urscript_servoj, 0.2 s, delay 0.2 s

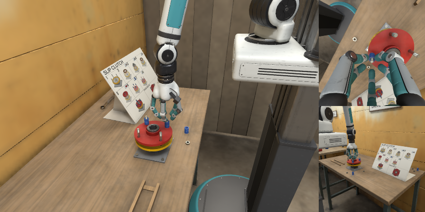R joints -29 35 131 0 14 45, 387 185 144, 0 0 -100, 96 -28 0, 33, tips 0 -25 147, 23 -7 146, 14 20 146, -14 20 146, -23 -8 146. Torso joints 893. Base. Camera 191 834 591, 28 -81 -51, -95 -30 -4
servoj([-0.5103, 0.6081, 2.2784, 0.0027, 0.2517, 0.7866])
rq_move(202)
set_thumb([0.000, -0.025, 0.147])
set_index([0.023, -0.007, 0.146])
set_middle([0.014, 0.020, 0.146])
set_ring([-0.014, 0.020, 0.146])
set_little([-0.023, -0.008, 0.146])
set_torso([0.893])
set_base([0.000, 0.000, 0.0000])

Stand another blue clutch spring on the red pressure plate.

servoj([-0.5109, 0.5517, 2.2907, 0.0019, 0.2987, 0.7883])
rq_move(201)
set_thumb([0.000, -0.025, 0.146])
set_index([0.024, -0.008, 0.146])
set_ring([-0.015, 0.020, 0.146])
set_little([-0.023, -0.007, 0.146])
